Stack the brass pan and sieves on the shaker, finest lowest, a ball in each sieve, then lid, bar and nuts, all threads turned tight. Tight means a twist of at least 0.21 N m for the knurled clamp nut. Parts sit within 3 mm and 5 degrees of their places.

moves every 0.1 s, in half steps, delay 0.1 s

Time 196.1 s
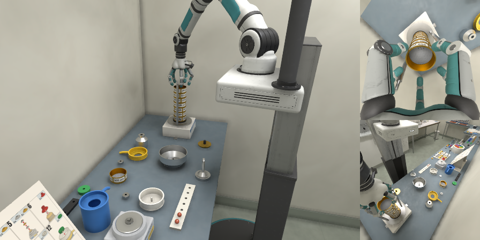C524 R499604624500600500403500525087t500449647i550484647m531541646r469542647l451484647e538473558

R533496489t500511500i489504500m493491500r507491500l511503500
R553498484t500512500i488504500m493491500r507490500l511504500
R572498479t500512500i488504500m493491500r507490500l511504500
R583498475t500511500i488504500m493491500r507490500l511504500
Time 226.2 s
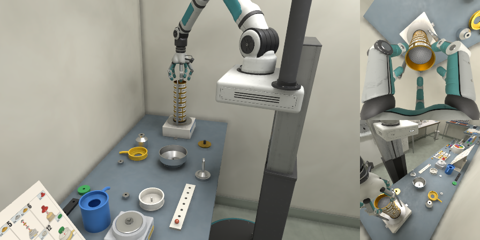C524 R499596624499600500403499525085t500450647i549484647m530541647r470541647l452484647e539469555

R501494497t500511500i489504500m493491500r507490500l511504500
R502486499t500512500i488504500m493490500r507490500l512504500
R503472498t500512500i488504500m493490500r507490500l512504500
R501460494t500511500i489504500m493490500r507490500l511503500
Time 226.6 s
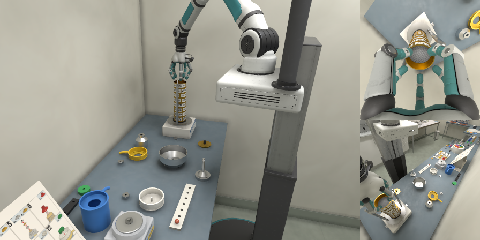C524 R499593624499600500403499525056t500465647i535489647m522529647r479529647l466489647e540468554

R502454487t500503499i495502498m497496498r503496498l505502498
R498468473t500501500i499500500m499499500r501499500l501500500
R494490457t500502500i498501500m499499500r501499500l502501500
R492510437t500503499i497501499m498498499r502497499l503501499
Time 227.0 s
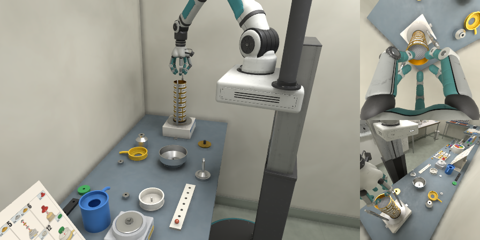C524 R498587620499600500403499525046t500469646i529491646m518525646r482525646l471491646e541464550

R489522422t500507497i490503496m494492496r506492496l509503496
R487528407t500501500i498500500m499499500r501499500l501500500
R485532396t500501500i498500500m499499500r501499500l502501500
R488534392t500503499i495501498m497496498r503496498l505502498
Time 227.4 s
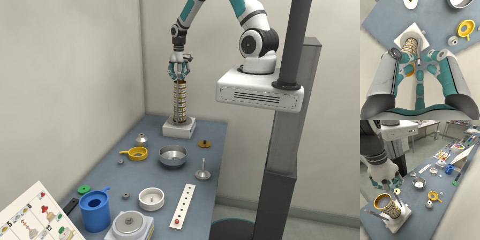C524 R495592602499600500403499525035t500474645i524492645m515521645r485521645l476492645e540460544

R488534392t500498501i502500501m501502501r499502501l498499501
R488534392t500502499i497501499m498497499r502497499l503501499
R490534393t500497502i505499503m502503503r497504503l495498503
R493534394
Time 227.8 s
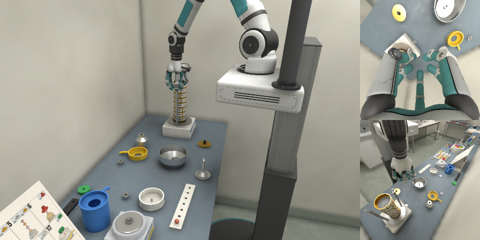C524 R492600579500600500403500525034t500474645i523493645m515520645r486520645l477493645e537457536

R493534394
R495534393
R498534393m501501500
R499534392
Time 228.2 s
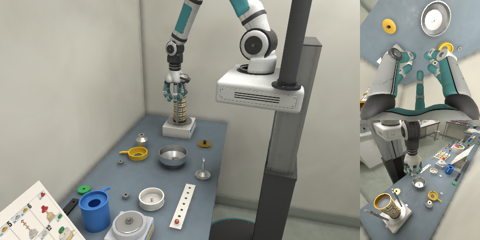C524 R490608556500600500403500525039t500472647i526492647m516522647r484523647l474491647e533456528

R502534393
R503534395
R503534395
R505536394
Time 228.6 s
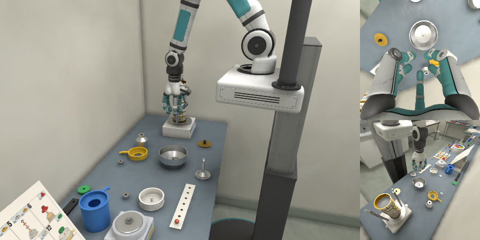C524 R490616533500600501403499526040t500472647i526492647m516523647r484523647l474491647e526457520

R505534394
R507534393
R505534394
R505534394
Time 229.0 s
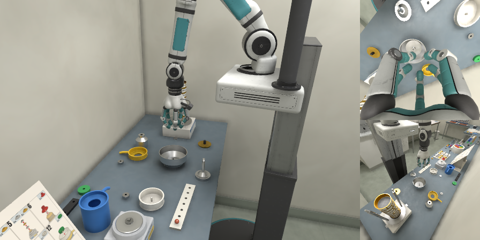C524 R491624506500600501403499525040t500472647i526492647m517523647r484523647l474491647e515463504

R503534395
R505534394
R505534394
R505534394
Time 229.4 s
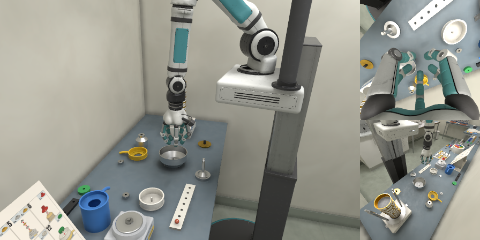C524 R492631486500600500403500525040t500472647i526492647m517523647r484523647l474491647e510467492

R502534393
R502534393499498498500
R503534395
R504536399
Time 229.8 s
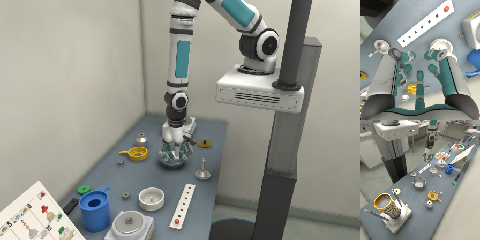C524 R492640460500600500403500525040t500472647i526492647m517523647r484523647l474491647e508477468

R504536404
R503542406
R504548411
R503558418
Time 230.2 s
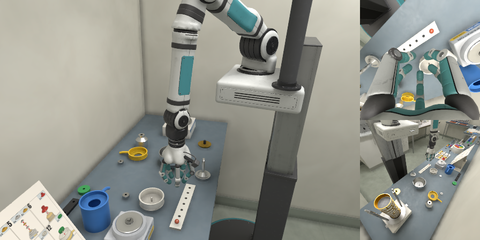C524 R492648442500600501403500525040t500472647i526492647m517523647r484523647l474491647e510484457

R503568428
R503576449
R503574467
R502558487
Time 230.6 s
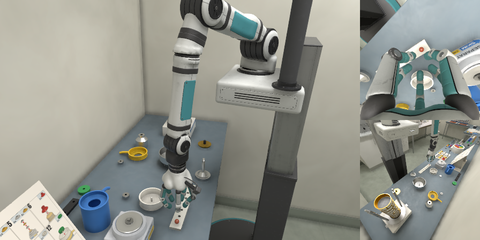C524 R493666427501600501403500525040t500472647i526492647m517523647r484523647l474491647e510503443

R501536497
R501516502
hold
hold
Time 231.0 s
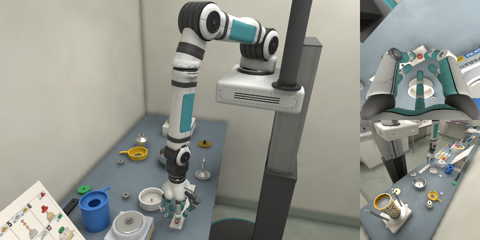C524 R493671427500600500403500525040t500472647i526492647m517523647r484523647l474491647e509508442

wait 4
R502498503
hold
hold
R501498502
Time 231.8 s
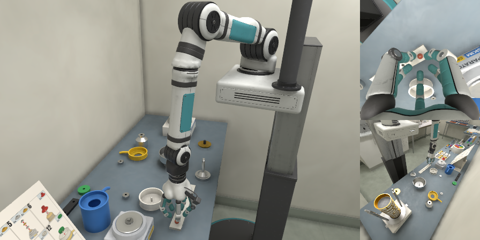C524 R493671427500600500403500525040t500472647i526492647m517523647r484523647l474491647e509508442

hold
R501500502t500502500i498501500m499498500r501498500l502501500
R501506502t500505500i494502500m497496500r503496500l505502500
R501516502t500505500m497496500r503495500
R499530503501502502500t500505500i494502500m497496500r503495500l506502500
R498538501t500505500i494502500m497496500r503495500l506502500
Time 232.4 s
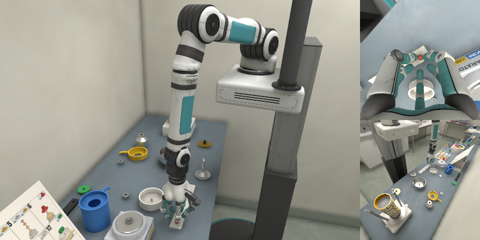C524 R493675427500600500403500525030t500477647i521493647m514519647r486519647l478493647e508512441

R501534502t500505500i494502500m497496500r504495500l506502500
R500522500t500505500i494502500m497496500r504495500l506502500
R501510502t500505500i494502500m497495500r504495500l506502500
Rt500505500i494502500m497495500r504495500l506502500
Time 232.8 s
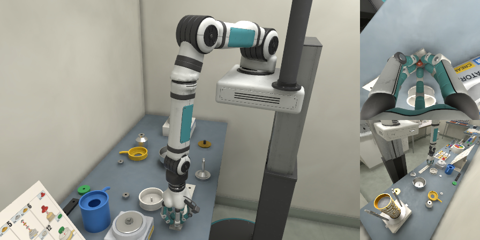C524 R492680427500600501403500525018t500483647i515495648m511515647r490513647l484495647e507517441

Rt500500499i498500499m496495499r504495499l502500499
Rt500500499m496495499r504495499
Rm496495499r501499498
Rt500505499i492502497m498497498r503495497l507502497
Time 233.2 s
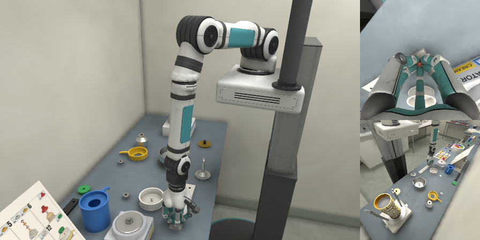C524 R492680427500600500403500525013t500483647i515495648m508511647r492511648l485495647e507517441

Rt500507498i489504496m497496497r505494496l510504496
Rm497496496
Ri490503495l509503496
Rr504493496
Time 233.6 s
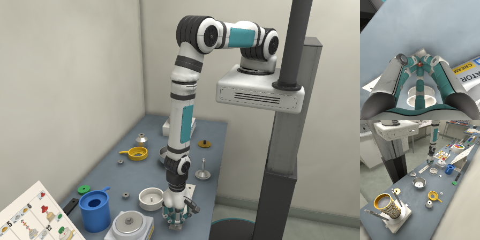C524 R492680427500600500403500525012t500485647i514496648m508511647r493511647l486496648e507517441

R501498502l508502496
R501488502
R501472502
R500444507
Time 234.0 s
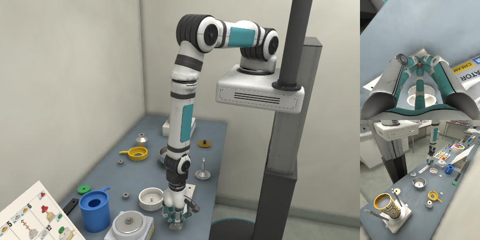C524 R492678427500600501403500525012t500485647i514496648m508511646r492511648l486496648e507516441

R502422515
R502406529
R504402545
R505408561
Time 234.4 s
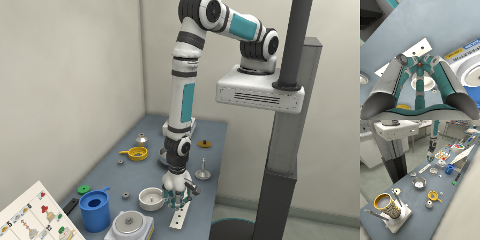C524 R493659433499600500403499525012t500485647i514496648m508510646r492511648l486496648e509496447

R505420577
R505432588
R506444597
R506456602
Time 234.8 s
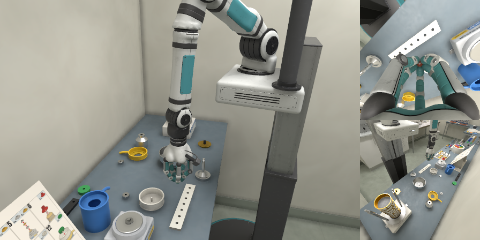C524 R493645449499600500403499525012t500485647i514496648m508510646r492511648l486496648e510484457

R506464605
R505466607t500505497i490502495m498496498l509501496
R505466607
R505466607
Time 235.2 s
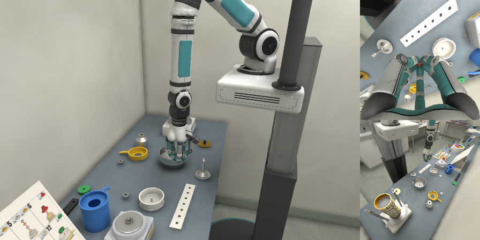C524 R495637475499600500403499525011t500485647i514496648m508511646r492511648l486496648e508473479

R505466607
R505464607
R505464607
R507464606
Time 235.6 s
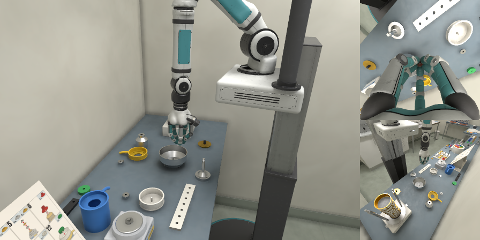C524 R496631495499600500403499525011t500485647i514496648m508511646r492511648l486496648e509468493

R510462607
R512462608
R517464607
R521466607
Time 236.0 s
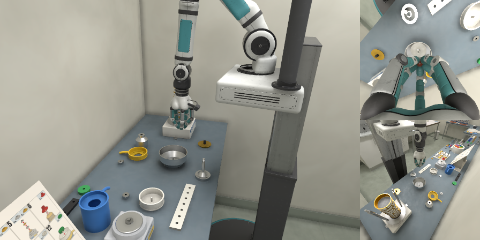C524 R499624518500600500403500525011t500485647i514496648m508511646r492511648l486496648e517462511

R524468607
R527468605
R529466604
R534466604
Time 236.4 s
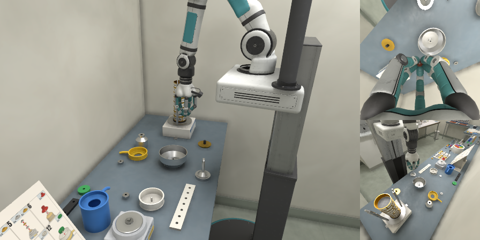C524 R504617540499600500403500525011t500485647i514496648m508511646r492511648l486496648e528457524

R535466606m498497498r504492495l509502495
R538468603
R537468602
R537468602
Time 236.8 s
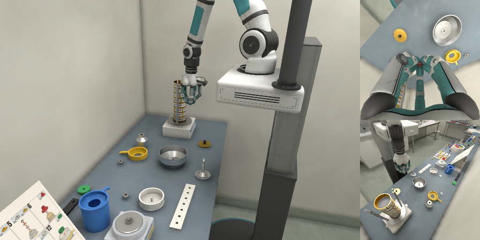C524 R513609565499600500403499525011t500485647i514496648m508511646r492510647l487496648e542454533

R535466603
R538466603
R539468601
R539468601
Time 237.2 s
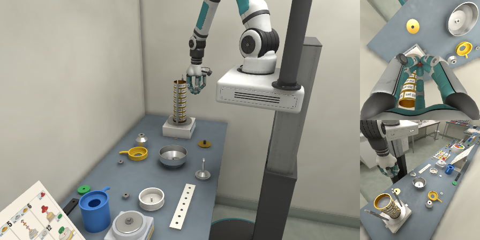C524 R520603584499600500403499525011t500485647i514496648m508511646r492510647l487496648e548454537

R537468597
R531470589
R522474581
R501478574i489501494r504493496
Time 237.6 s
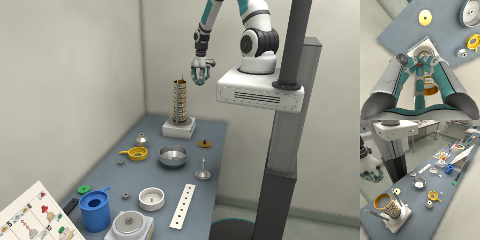C524 R527597605499600500403499525011t500485647i514496648m508511646r492510647l487496648e553456544

R478482568
R452490551
R432496535
R420500526500500500500
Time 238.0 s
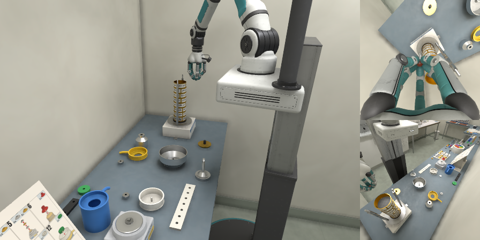C524 R520594618500600500403500525011t500485647i514496648m508511646r492510647l486496648e551460550

R415500522
R424502518
R442506512
R464518506
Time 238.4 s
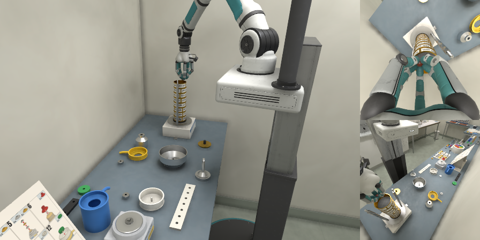C524 R503595623500600500403500525011t500485647i514496648m508511646r492510647l486496648e542467554

R479530504
R491534501
R497528499
R502514499
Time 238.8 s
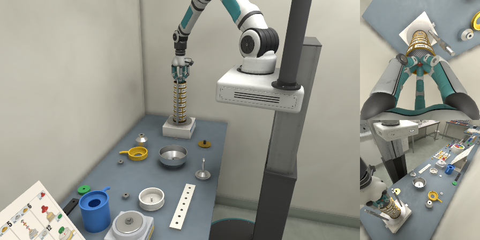C524 R499601624500600500403500525011t500485647i514496648m508511646r492510647l486496648e538471557

R503504498
hold
hold
hold
hold
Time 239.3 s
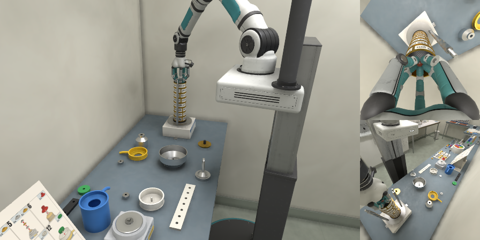C524 R499602624500600500403500525011t500485647i514496648m508511646r492510647l486496648e538472558

R501498497
R501498494
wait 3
R502496499t500502499i494501497m499498499r502496498l505501497
R502494499t500499500i499500500m500499500r500499500l501500500
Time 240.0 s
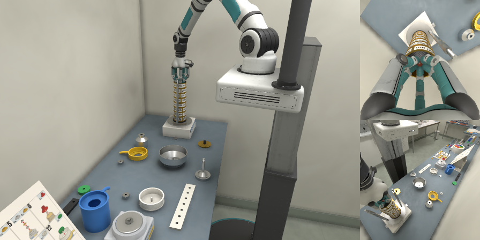C524 R499602624500600500403500525011t500485647i514496648m508511646r492510647l486496648e538472558

R502492499i501500500m500501500r500501500l499500500
R501488497m501501500r499501500
R501482497t500499499i501500499l499500499
R501476497t500499500m501502500r499501500
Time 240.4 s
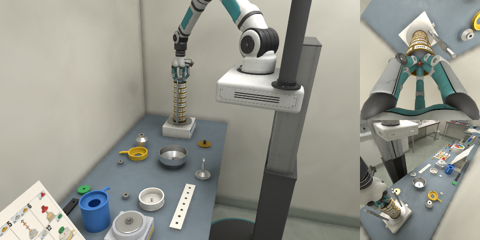C524 R499601624500600500403500525014t500484647i515496649m509511646r492512648l485496648e538472557

R502474499t500495500i505498500m503504500r497504500l495498500
R503474498i506498499m503505500r496506499l494498499
R503480498t500497500i505498499r497505499
R502488499i502499499l498499499
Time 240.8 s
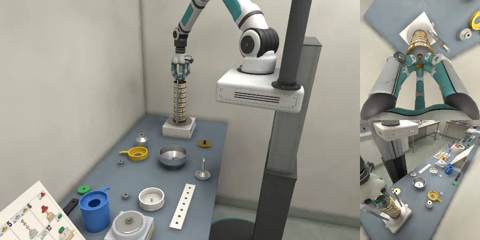C524 R499596624500600500403500525021t500480647i518495648m511514646r490514647l482495647e539469555

Rr499501500
hold
hold
R501496497t500496500i503499500m502503500r498503500l497499500
Rt500493500i506498500m504506500r496506500l493498500
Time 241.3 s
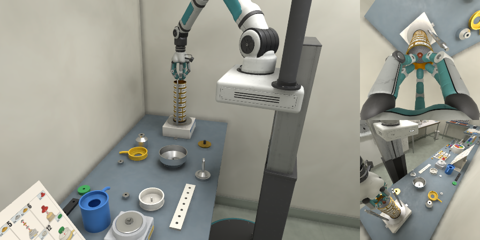C524 R499595624500600500403500525025t500479647i520494647m512517646r488517647l480494646e539469555

R502496499t500491500i508497500m505507500r495507500l492497500
R502496499t500494500
R502486499
R502472496
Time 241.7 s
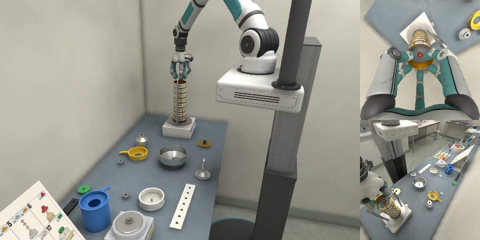C524 R499594624500600500403500525042t500470647i528491647m517523646r483523646l473491646e539469555

R506460491
R512456485
R522466475
R531484459
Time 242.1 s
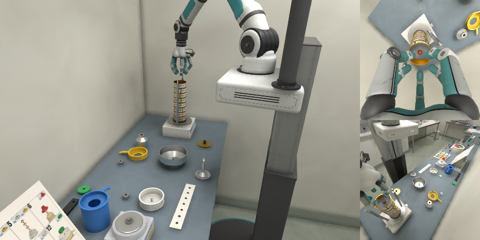C524 R500586622500600500403500525043t500470647i529491647m517524646r483524647l472491646e542465551

R541510449
R546532441
R548550440
R544560445
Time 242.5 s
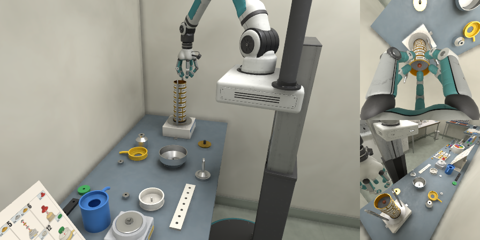C524 R510592609500600500403500525043t500470647i529491647m517524646r483524647l472491646e546459545

R542568450
R539572453
R535574455
R535576457
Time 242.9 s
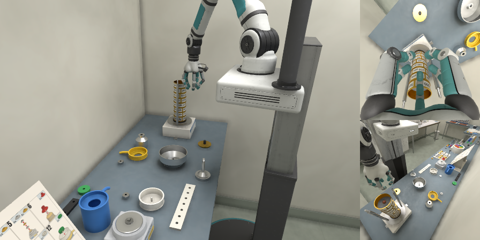C524 R517606600500600500403500525043t500470647i529491647m517524646r483524647l472491646e546460547

R537582456
R537586454
R537590454
R537594456
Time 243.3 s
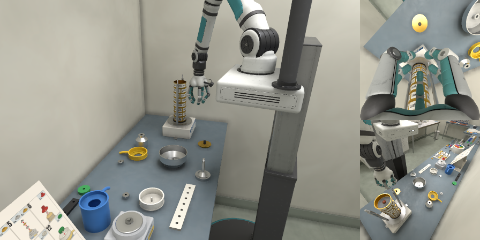C524 R525627590500600500403500525043t500470647i529491647m517524646r482524647l472491646e543469557

R535598457
R533598458
R529600463
R525602468
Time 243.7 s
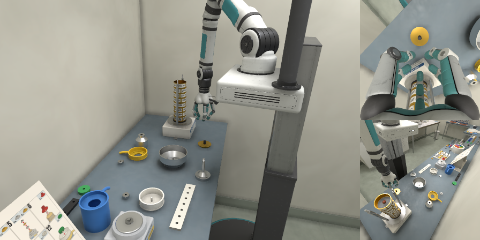C524 R532646582500600499403500525043t500470647i529491647m517524646r482524647l472491646e540480566

R519596477
R514586484
R508562490
R504536495
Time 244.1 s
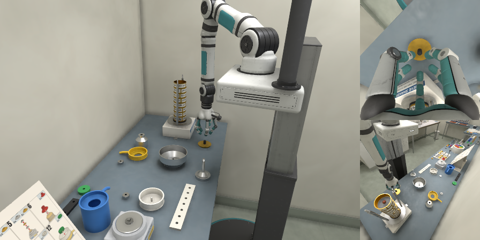C524 R535666578500600499403500525043t500470647i529491647m517524646r482524647l472491646e536500575

R500514500
hold
hold
hold
hold
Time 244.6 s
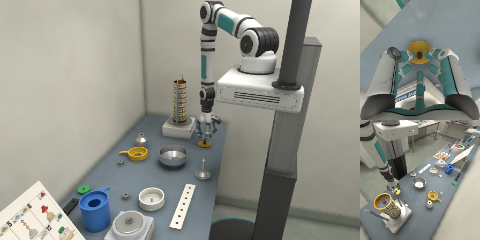C524 R535669578500600500403500525043t500470647i529491647m517524646r483524647l472491646e536505577

R502508499t500504500i496501500m498498500r502497500l503501500
R502520499502500499500t500505500i495502500m498497500r503496500l504501500
R502534499t500505500m498497500
R502544499t500505500i495502500m498496500r503496500l504501500
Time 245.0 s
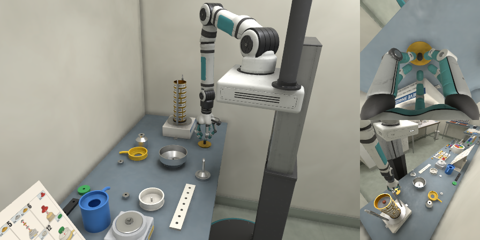C524 R535673578500600500403500525036t500475647i525492647m516522646r485521647l475492646e535509578

R502538499t500505500i495501500m497496500r503496500l504502500
R502524499t500505500i495501500r503496500l504502500
R500510500t500505500i495501500m497496500r503496500l504502500
Rt500505500i495502500m497496500r503496500l504501500
